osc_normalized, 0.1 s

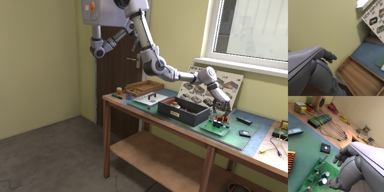R 466 -510 117, 1 0 -100, 26 -97 0, 41, tips 15 19 124, 23 75 125, 5 74 125, -11 40 66, -27 38 59. L 441 318 353, 0 0 -100, -100 0 0, 96, tips 15 12 123, 26 -105 124, 5 -106 125, -16 -106 122, -40 -102 103. Base. Camera -479 -1104 536, 55 77 -32, 83 -56 7

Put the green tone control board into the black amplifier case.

[0.000, 0.000, 0.000, 0.000, 0.000, 0.000, 0.15, 0.000, 0.000, 0.000, 0.000, 0.000, 0.000, 0.000, 0.000, 0.000, 0.000, 0.000, 0.000, 0.000, 0.000, 0.000, 0.000, 0.000, 0.000, 0.000, 0.000, 0.000, -1.00, 0.000, 0.000, 0.000, 0.000, 0.000, 0.000, 0.000, 0.000, 0.000, 0.000, 0.000, 0.000, 0.000, 0.000, 0.000, -0.002, 0.007, 0.000]
